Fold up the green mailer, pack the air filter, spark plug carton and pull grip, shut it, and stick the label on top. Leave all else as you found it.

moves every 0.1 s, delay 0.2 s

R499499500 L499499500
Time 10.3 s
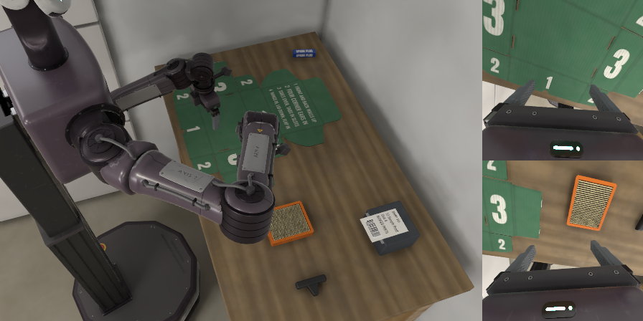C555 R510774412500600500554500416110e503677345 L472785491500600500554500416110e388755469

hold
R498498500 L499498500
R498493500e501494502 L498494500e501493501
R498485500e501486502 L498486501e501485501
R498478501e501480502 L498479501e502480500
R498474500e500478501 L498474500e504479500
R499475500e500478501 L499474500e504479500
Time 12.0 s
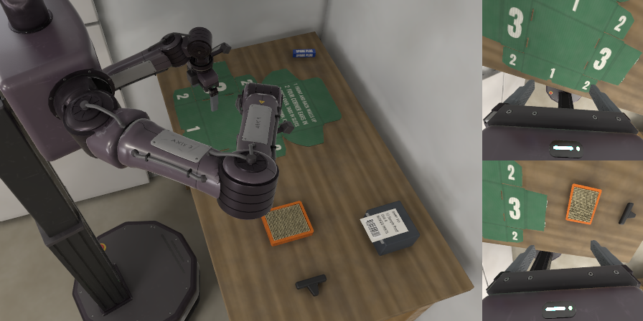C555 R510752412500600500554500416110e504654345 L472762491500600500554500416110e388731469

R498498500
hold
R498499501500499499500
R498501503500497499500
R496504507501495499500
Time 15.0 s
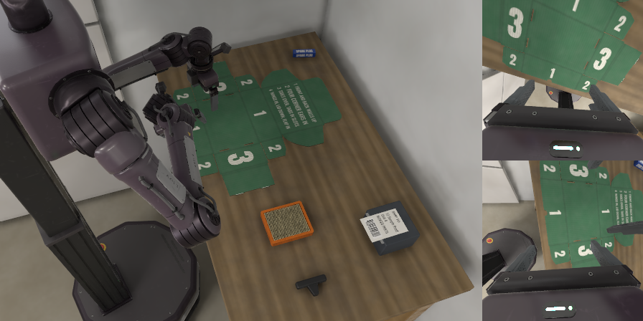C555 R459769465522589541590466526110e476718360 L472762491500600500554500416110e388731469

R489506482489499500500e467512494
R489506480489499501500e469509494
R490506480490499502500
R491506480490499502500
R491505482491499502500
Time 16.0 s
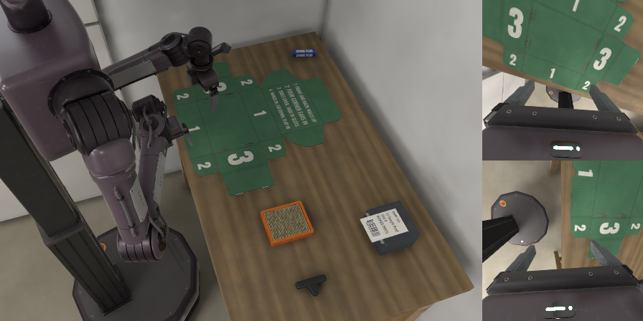C555 R450775447517598509590481540110e447728353 L472762491500600500554500416110e388731469

hold
hold
hold
hold
R499499500
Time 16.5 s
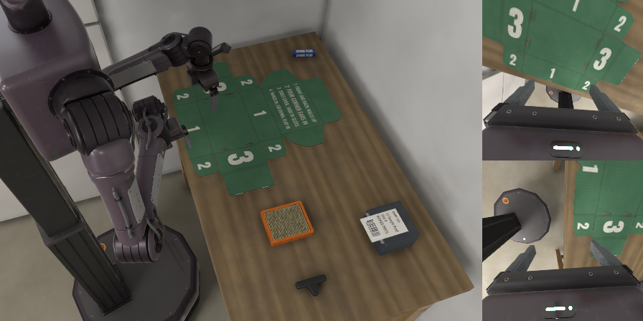C555 R449776446515599507590483540110e445728353 L472762491500600500554500416110e388731469

R498499500
hold
hold
hold
B501501499
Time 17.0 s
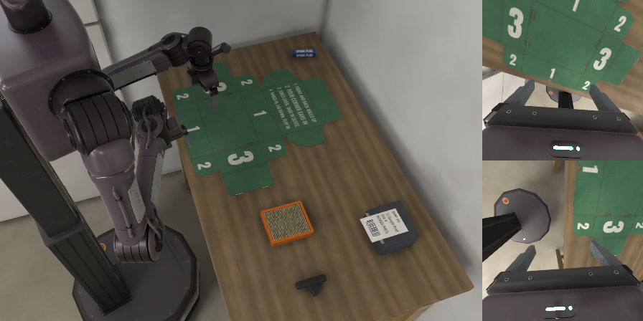C555 R449775446515599507590483540110e445728353 L472762491500600500554500416110e388731469

B507505495
B519512488
B532519481
B540524476
B542526474
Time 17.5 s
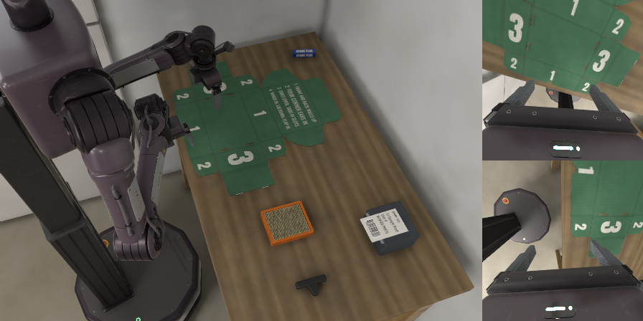C555 R451775449516598507591482538110e445728356 L476761493500600501552500415110e391731473

R501500502 B538524477
B529518482
B515509490
hold
hold
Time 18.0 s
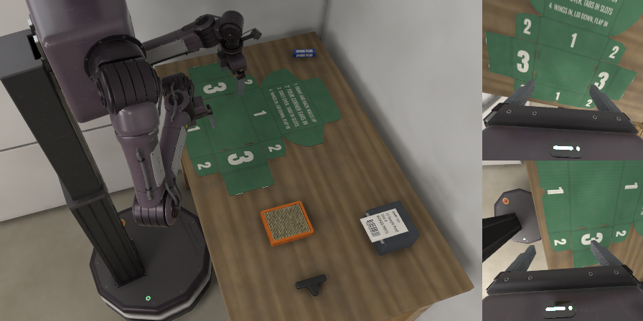C555 R466776467516599505594484530110e451728373 L494763510499600499545499411110e407731494

hold
hold
hold
hold
hold
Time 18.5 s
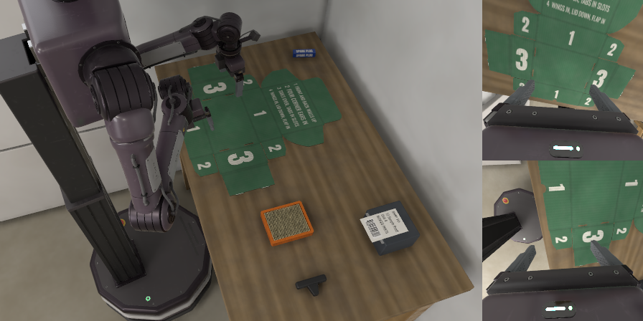C555 R465775464516598506594483530110e451728373 L493762507500600500545500411110e407731495

hold
hold
hold
hold
hold
